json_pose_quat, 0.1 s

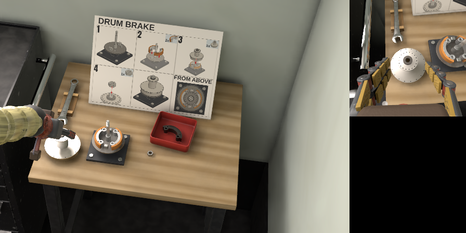R 489 173 117, 52 19 -83, 34 -94 0, 76. Base. Camera -323 -588 1447, 60 28 -75, 49 -87 7
{"arm": {"position": [0.489, 0.173, 0.117], "rotation": [0.050, -0.942, -0.167, -0.286], "gripper": 0.076}, "base": [0.000, 0.000, 0.000]}

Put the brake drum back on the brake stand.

{"arm": {"position": [0.491, 0.173, 0.114], "rotation": [0.051, -0.943, -0.166, -0.284]}}
